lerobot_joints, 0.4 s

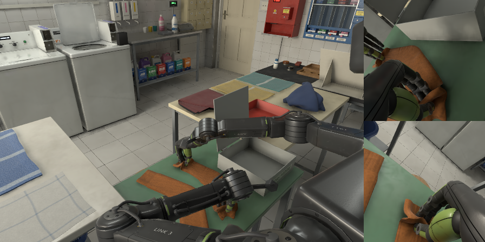R joints 75 11 -86 64 -130 57 -131, 631 6 836, -1 1 -100, 97 24 0, 6, tips 15 34 125, 21 54 126, 4 55 125, -13 51 122, -28 55 109. L joints 65 29 -91 128 29 -81 73, 365 0 836, 1 -1 -100, -89 46 -1, 8, tips 15 -34 125, 21 -58 126, 4 -56 125, -12 -53 122, -28 -55 109. Torso joints 387. Base. Camera -39 409 1468, 75 -44 -49, -51 -86 0
{"right_j1.pos": 75.1, "right_j2.pos": 10.5, "right_j3.pos": -86.3, "right_j4.pos": 64.0, "right_j5.pos": -130.4, "right_j6.pos": 57.5, "right_j7.pos": -130.6, "right_grip.pos": 6, "right_thumb_x.pos": 15.4, "right_thumb_y.pos": 33.5, "right_thumb_z.pos": 125.2, "right_index_x.pos": 20.7, "right_index_y.pos": 53.6, "right_index_z.pos": 126.0, "right_middle_x.pos": 4.1, "right_middle_y.pos": 55.3, "right_middle_z.pos": 125.4, "right_ring_x.pos": -12.5, "right_ring_y.pos": 50.6, "right_ring_z.pos": 122.2, "right_little_x.pos": -28.1, "right_little_y.pos": 55.2, "right_little_z.pos": 109.4, "left_j1.pos": 65.2, "left_j2.pos": 28.7, "left_j3.pos": -91.1, "left_j4.pos": 127.5, "left_j5.pos": 29.0, "left_j6.pos": -81.0, "left_j7.pos": 73.2, "left_grip.pos": 9, "left_thumb_x.pos": 15.0, "left_thumb_y.pos": -33.6, "left_thumb_z.pos": 124.6, "left_index_x.pos": 20.8, "left_index_y.pos": -57.8, "left_index_z.pos": 125.5, "left_middle_x.pos": 4.2, "left_middle_y.pos": -56.2, "left_middle_z.pos": 125.2, "left_ring_x.pos": -12.5, "left_ring_y.pos": -52.8, "left_ring_z.pos": 122.0, "left_little_x.pos": -27.9, "left_little_y.pos": -55.4, "left_little_z.pos": 109.4, "t1.pos": 387.3, "forward.pos": 0.0, "left.pos": 0.0, "turn_left.pos": 0.0}

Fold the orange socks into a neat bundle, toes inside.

{"right_j1.pos": 74.8, "right_j2.pos": 10.8, "right_j3.pos": -86.6, "right_j4.pos": 64.3, "right_j5.pos": -130.7, "right_j6.pos": 57.4, "right_j7.pos": -130.4, "right_grip.pos": 1, "right_thumb_x.pos": 15.2, "right_thumb_y.pos": 38.6, "right_thumb_z.pos": 124.2, "right_index_x.pos": 20.7, "right_index_y.pos": 46.6, "right_index_z.pos": 125.0, "right_middle_x.pos": 4.1, "right_middle_y.pos": 47.4, "right_middle_z.pos": 125.5, "right_ring_x.pos": -12.5, "right_ring_y.pos": 46.5, "right_ring_z.pos": 121.1, "right_little_x.pos": -27.1, "right_little_y.pos": 49.2, "right_little_z.pos": 109.4, "left_j1.pos": 64.9, "left_j2.pos": 28.4, "left_j3.pos": -91.3, "left_j4.pos": 126.8, "left_j5.pos": 28.9, "left_j6.pos": -80.6, "left_j7.pos": 73.1, "left_grip.pos": 0, "left_thumb_x.pos": 14.5, "left_thumb_y.pos": -42.0, "left_thumb_z.pos": 124.8, "left_index_x.pos": 20.8, "left_index_y.pos": -49.1, "left_index_z.pos": 125.7, "left_middle_x.pos": 4.2, "left_middle_y.pos": -48.3, "left_middle_z.pos": 125.4, "left_ring_x.pos": -12.5, "left_ring_y.pos": -46.8, "left_ring_z.pos": 122.0, "left_little_x.pos": -27.9, "left_little_y.pos": -49.4, "left_little_z.pos": 109.4, "t1.pos": 387.1, "forward.pos": 0.1, "left.pos": 0.0, "turn_left.pos": 0.0}
